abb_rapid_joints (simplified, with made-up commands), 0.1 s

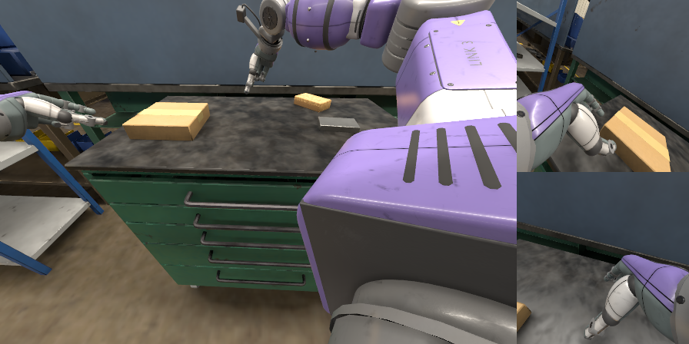R joints 9 117 22 74 -85 58 -112, 575 -552 1073, 30 23 -92, 51 -86 -5, 61, tips 15 -5 125, 15 99 126, 6 44 74, -10 40 66. L joints 103 9 -45 76 -124 52 -112, 671 -136 1078, 1 -88 -48, -100 2 -8, 33, tips 15 -14 124, 15 -79 126, 6 -44 75, -10 -40 66. Torso joints 332. Camera 164 -67 1222, 47 -61 -64, -79 -61 0
T_ROB_R: MoveAbsJ [9.4,116.9,22.2,74.2,-85.2,58.1,-112.2], v10, fine, tool0;
T_ROB_R: g_MoveTo 61.2;
T_ROB_R: Set_thumb [15.2,-4.9,124.8];
T_ROB_R: Set_index [15.4,99.1,125.8];
T_ROB_R: Set_middle [6.0,43.6,73.8];
T_ROB_R: Set_ring [-10.3,40.4,65.7];
T_ROB_L: MoveAbsJ [103.1,8.9,-45.0,76.2,-123.7,51.6,-111.9], v10, fine, tool0;
T_ROB_L: g_MoveTo 33.1;
T_ROB_L: Set_thumb [14.7,-13.5,124.0];
T_ROB_L: Set_index [15.1,-79.4,125.6];
T_ROB_L: Set_middle [6.0,-43.9,74.7];
T_ROB_L: Set_ring [-10.1,-40.2,66.2];
Set_torso [332.4];

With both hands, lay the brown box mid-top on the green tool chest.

T_ROB_R: MoveAbsJ [0.7,121.9,28.9,69.3,-75.5,55.6,-122.5], v400, fine, tool0;
T_ROB_R: Set_thumb [15.2,-4.5,124.7];
T_ROB_R: Set_index [15.4,99.9,125.5];
T_ROB_R: Set_middle [6.0,43.3,73.6];
T_ROB_R: Set_ring [-10.4,40.6,64.9];
T_ROB_L: MoveAbsJ [105.6,4.1,-45.7,67.2,-122.7,49.3,-114.0], v400, fine, tool0;
T_ROB_L: Set_thumb [14.8,-13.2,124.6];
T_ROB_L: Set_index [15.0,-79.6,125.6];
T_ROB_L: Set_middle [6.0,-43.4,74.5];
T_ROB_L: Set_ring [-10.0,-40.2,66.5];
